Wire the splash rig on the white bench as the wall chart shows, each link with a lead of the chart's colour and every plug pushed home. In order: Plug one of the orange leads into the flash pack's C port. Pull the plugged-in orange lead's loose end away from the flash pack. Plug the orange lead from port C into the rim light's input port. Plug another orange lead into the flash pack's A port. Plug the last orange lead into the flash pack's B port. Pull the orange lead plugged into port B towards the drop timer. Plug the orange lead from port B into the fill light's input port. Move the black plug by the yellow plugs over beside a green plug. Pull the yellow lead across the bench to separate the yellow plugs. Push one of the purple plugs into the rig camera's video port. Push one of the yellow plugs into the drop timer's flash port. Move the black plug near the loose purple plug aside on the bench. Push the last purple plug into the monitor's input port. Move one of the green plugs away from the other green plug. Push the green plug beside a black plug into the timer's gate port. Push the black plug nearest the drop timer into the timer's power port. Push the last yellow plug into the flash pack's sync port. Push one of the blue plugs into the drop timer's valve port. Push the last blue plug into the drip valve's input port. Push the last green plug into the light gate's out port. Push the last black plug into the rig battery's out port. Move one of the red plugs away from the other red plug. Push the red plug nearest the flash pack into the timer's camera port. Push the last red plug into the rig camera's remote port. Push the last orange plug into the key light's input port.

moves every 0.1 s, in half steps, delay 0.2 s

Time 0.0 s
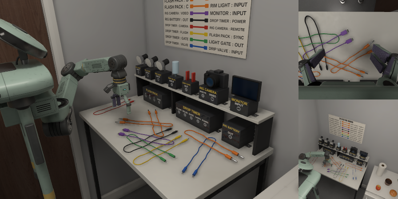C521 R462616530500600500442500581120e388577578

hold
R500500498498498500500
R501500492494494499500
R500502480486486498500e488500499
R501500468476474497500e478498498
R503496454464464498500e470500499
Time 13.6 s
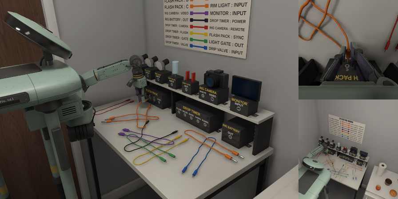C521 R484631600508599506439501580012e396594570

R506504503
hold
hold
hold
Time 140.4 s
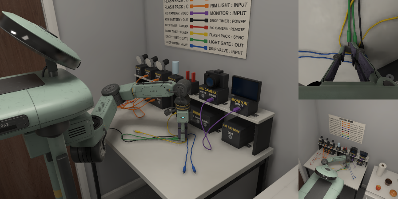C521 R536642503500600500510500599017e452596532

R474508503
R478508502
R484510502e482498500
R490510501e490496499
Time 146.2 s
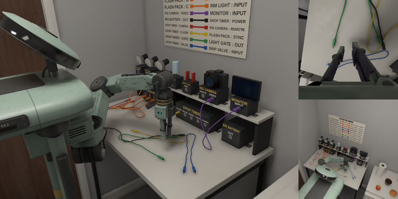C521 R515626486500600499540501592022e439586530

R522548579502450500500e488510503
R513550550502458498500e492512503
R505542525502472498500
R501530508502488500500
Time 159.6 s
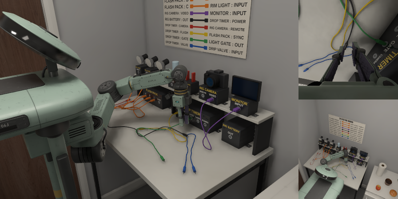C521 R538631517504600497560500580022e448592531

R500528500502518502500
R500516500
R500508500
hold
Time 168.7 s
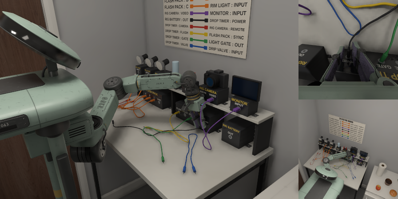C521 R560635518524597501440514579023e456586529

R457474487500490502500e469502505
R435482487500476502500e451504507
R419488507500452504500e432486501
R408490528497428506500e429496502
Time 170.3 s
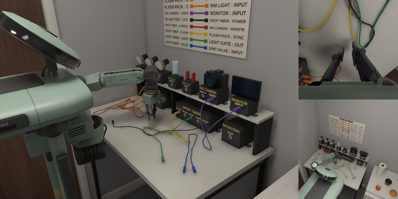C521 R498633540496599510443506418023e411581523

R500516496498494502500
R503508492496498502500
R503502488496500502500
R503500488
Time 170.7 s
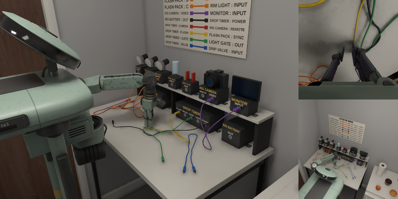C521 R496640541494600506463503407023e410583523

R505500487498500500500
R505500489
R503500490
R501500492
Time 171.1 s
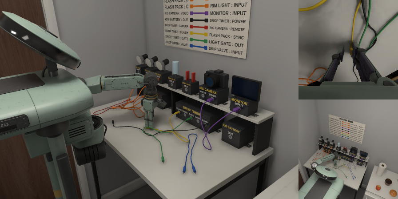C521 R497641538493600503463501407023e411584524

hold
R500500498
hold
hold
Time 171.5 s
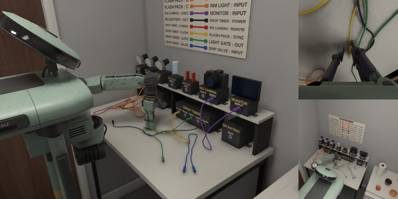C521 R497641536493600503463500407023e412584524

hold
R500504500
R498510500
R498512500
R498512500
hold
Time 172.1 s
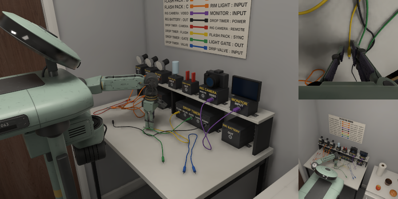C521 R497642536493600503463500407023e411584524

R500502500
hold
hold
R500500498500500502478
R498500496
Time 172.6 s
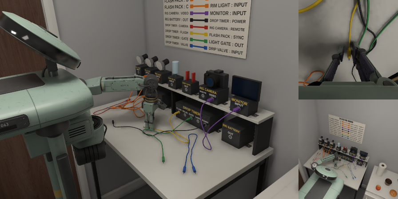C521 R497643536493600503463500407023e411585524

hold
hold
hold
hold
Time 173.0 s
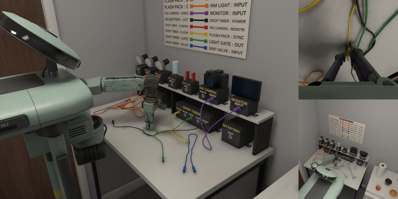C521 R496643536492600503463500407010e411585524

hold
R500484502492500503500
R499468508483504506500
R493454525481520508500e524492505
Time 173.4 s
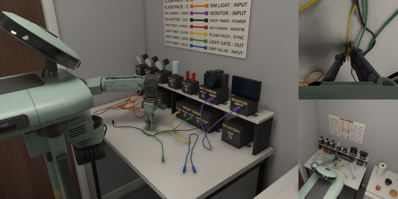C521 R496643536492600502463499407010e411585524

R489450545483542510500e529494507
R485458565485568512500e539502512
R482476574486586515500e543504513
R479490580490594517500e542486505
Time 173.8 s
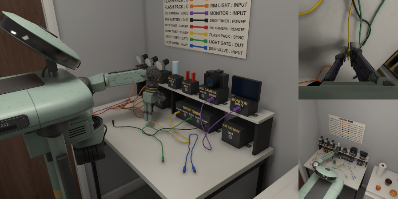C521 R495633543485598491444484419009e416584525

R477496582492596517500e536484502
R479500584496598520500e528494503
R483502587500598520500e518498502
R491502587504596517500e504500500
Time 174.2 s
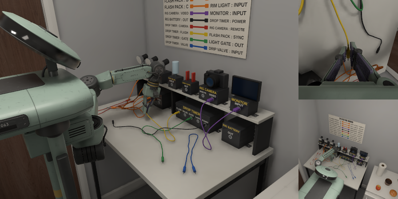C521 R490631561469595499408470476009e425583527

R496502588507596511500e486502498
R511504586506596505500e478504498
R525506581504594500500e477520504
R541508565502574500500e497528510
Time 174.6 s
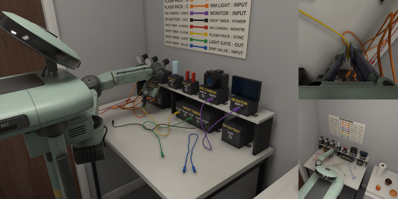C521 R489631579468591524418460541009e427583528

R549510548502550500500
R543510531504526498500
R526512517
R513508507
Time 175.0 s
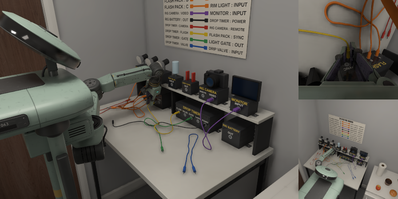C521 R497633592482591536446460574009e427587529

R506506505
hold
hold
hold
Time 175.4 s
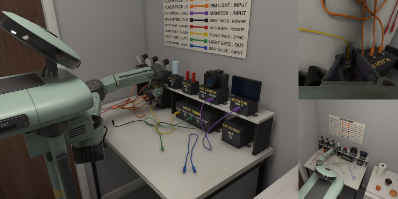C521 R500635594483591538447459574009e430589530

R499486492
R492474483
R478466478
R468466478
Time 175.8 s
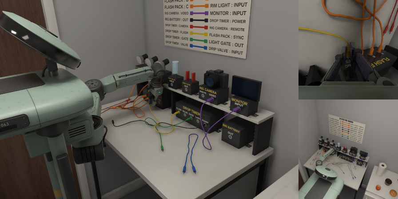C521 R500633592484591538447459574009e429589530

R473482489e477484489
R488502499
R511522511
R528532521
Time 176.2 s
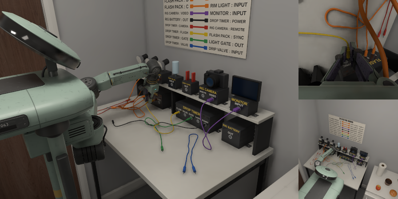C521 R494628589484591538447459574009e423585528

R528530521
R519522514
R509510507
R506504503
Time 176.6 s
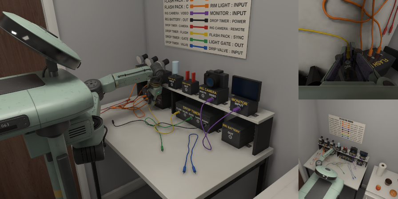C521 R499634593483591538447459574009e428588530

hold
hold
hold
R504500504
R507500507
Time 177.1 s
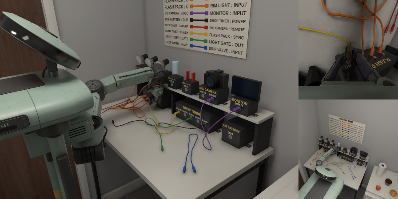C521 R500634593483591538447459574009e430589530

R508502505
R508502505
R509500507502500496500
R511500507505504492500
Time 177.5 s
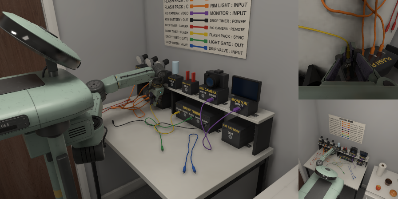C521 R501635594483591538447459574009e431590530

R513502507507506491500
R513500507509506489500e480500498
R515500510507506491500
R519498512
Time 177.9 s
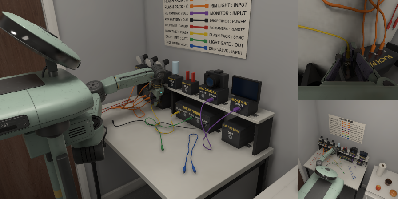C521 R502635596488590541446459574009e430591531

R519498510
hold
R506500501502502498500
R500500498500502498500
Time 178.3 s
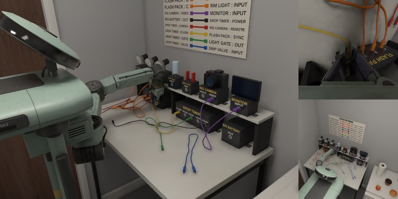C521 R503635597490590542446459574009e429591530

hold
R500500498500500500500
hold
hold
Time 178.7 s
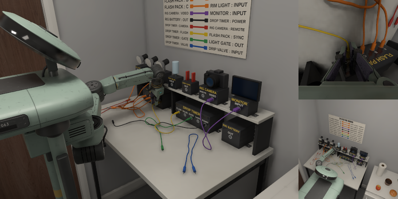C521 R503635596491590543446459574009e429591530

R500500498500502498513
R502500498
hold
hold
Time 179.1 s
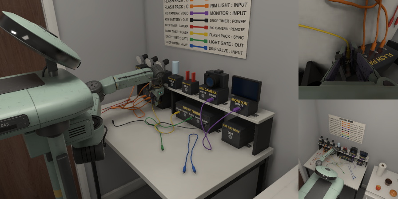C521 R504635596491590543446459574014e428591530

hold
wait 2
R497488492
R490476481
R478474461
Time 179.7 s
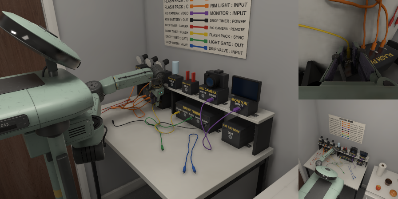C521 R504635596491590543446459574023e428591530

R470480442e454478483
R487482412498500500500e460474482
R510482386494504497500e473478485
R526484376492516497500e479486490
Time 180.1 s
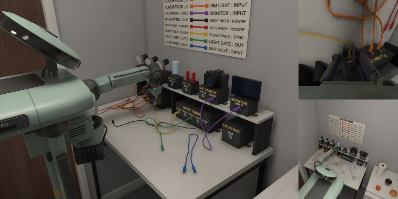C521 R500630588492590544446459574023e422587528

R528484372490530497500e481494492
R534484371486546498500e482502496
R536484375486558500500e488510501
R538484373486566500500e496512504
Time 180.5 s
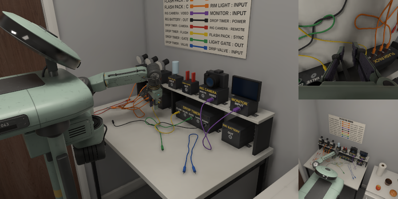C521 R504626562499591541455463581023e416584525

R536486373486568500500e505514507
R536486371488570503500e521514510
R536484373487568505500e537512514
R536484373487566507500e551506516
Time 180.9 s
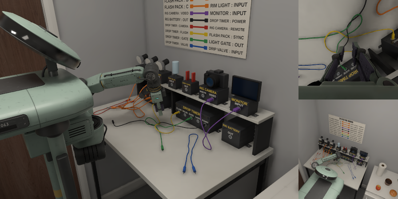C521 R511622534515595529497471596023e414586526

R536484369489570507500e565506517
R536484371489568507500e577502514
R534484371491568509500e589496510
R534488375493568511500e600494505
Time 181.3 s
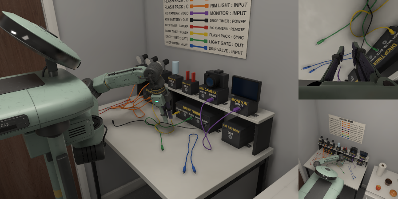C521 R519619507521597513546479586023e425587529

R534492371493570511500e611494498
R534504373495568510500e618498491
R533520379497568510500e621504483
R528548388497570512500e617520480
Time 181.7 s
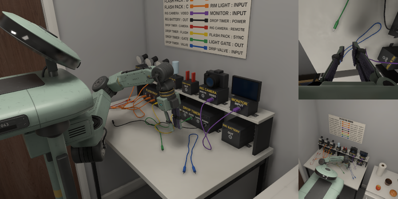C521 R526616479516599498584487553023e446585529

R524570406499566512500e605536481
R514576443501560510500e578546486
R505568474501554508500e549546493
R501550492500534504500
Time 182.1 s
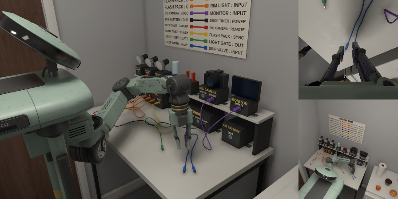C521 R532625455504600492600496505023e471589525

R500532498500514500500
R500516500500504500500
R500508502
hold
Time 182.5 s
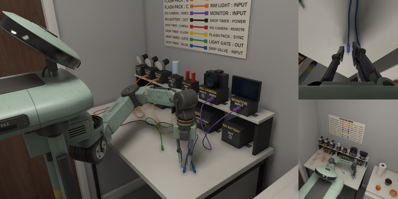C521 R533637452498600492598500478023e478596525

R500500500
hold
hold
R500506500
R500514500
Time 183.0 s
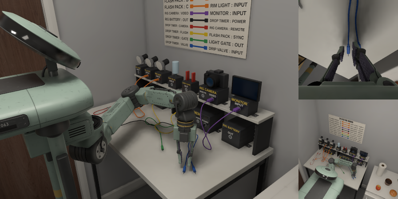C521 R533638452498600492598500478023e478597525

R500516500
R500516500
R500516500
R500516500500500498477
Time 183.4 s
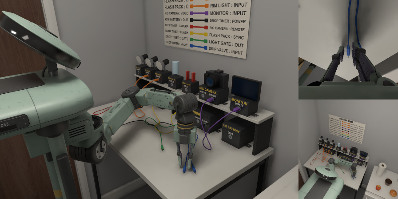C521 R533641452498600492598500478023e478598525

R500510500
R500504500
hold
hold
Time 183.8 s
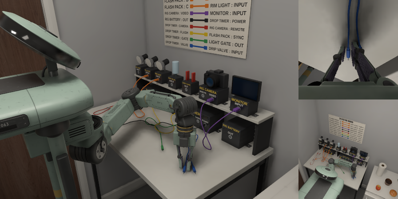C521 R533643452499600492598500478014e478600526

hold
hold
R498484500
R496466502500498500500e496476496
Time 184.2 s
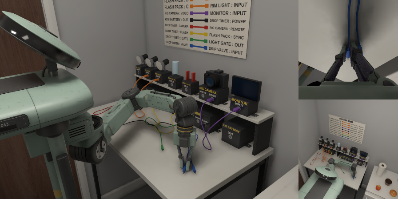C521 R533643452499600492598500478010e478600526

R494444503500486500500e489458495
R489424511500470502500e480450496
R481408524500454502500e460442500
R471404541500442500500e437440503
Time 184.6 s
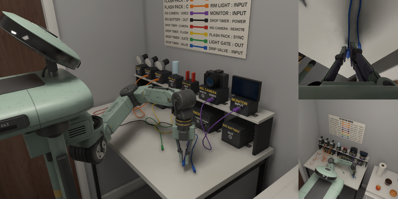C521 R532634453499600492599499485009e476595525

R461416560500438500500e415450509
R454434573500438502500e402464512
R448452587500436502500e392478510
R448466593500436502500e388488508
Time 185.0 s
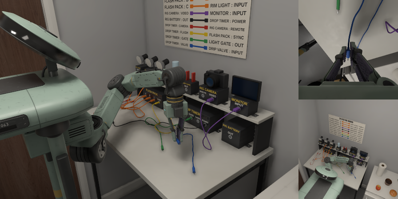C521 R525615463503600493596499529009e463583526

R447478599500436502500e387496504
R449488603500436502500e394500497
R456498606502438502500e406504492
R466504609502436500500e419504489
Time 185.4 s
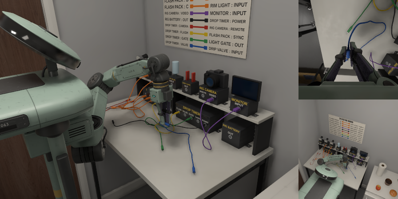C521 R513608484506600494571500570009e438580528

R484516611502436500500e441504490
R500528611502436500500e463502492
R521540603502438500500e488500497
R538548593502438500500e512496501
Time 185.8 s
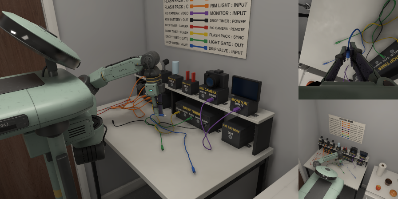C521 R507610508508600497529501596009e421582526

R553556590502434500500e529500507
R561558585502436498500e543498509
R566558578502438498500
R571554572502438498500
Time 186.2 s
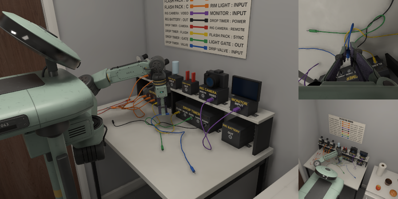C521 R516620528507600500482501598009e422582526

R566546557502452498500
R554536540504470498500e552506506
R539526526504486498500e538506504
R525516515e524506503
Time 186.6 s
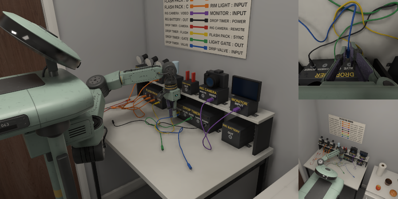C521 R529631542506600503445501583009e435583529

R515510506
R508506503500500500500
hold
hold
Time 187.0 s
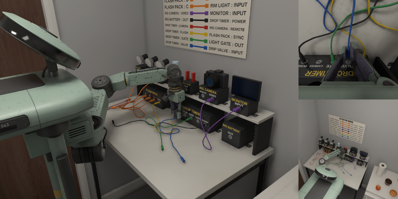C521 R534634546507600505442500581009e441584529

hold
R504500500500496500500
R508502503500494500500
R510502505500496500500
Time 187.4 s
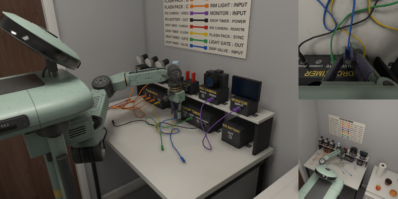C521 R534634546507600505441500581009e441585529

R509500507500498498500
R509500507505498494500
R509502507507500491500
R511502507509500487500
